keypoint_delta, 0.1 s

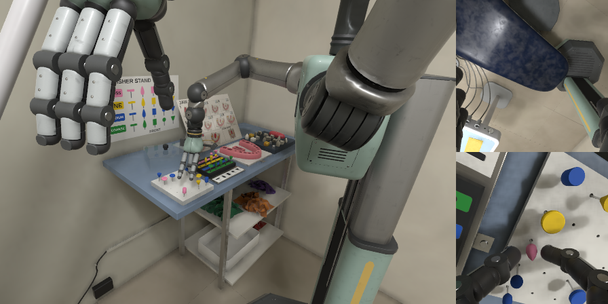R -112 465 887, -1 99 -11, -17 -11 -98, 19, tips 0 -20 144, 23 100 131, 0 16 145, -23 101 131. L -97 63 248, 0 100 0, 25 0 97, 126, tips 0 76 145, 23 -74 147, 0 -74 147, -23 -74 147. Base. Camera 520, 3 39 92, 100 -7 0

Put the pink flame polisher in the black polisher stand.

R501504500500500505498499496t500499501i500503498m500503501r500502499 L500500500500500500500500500 B500500500
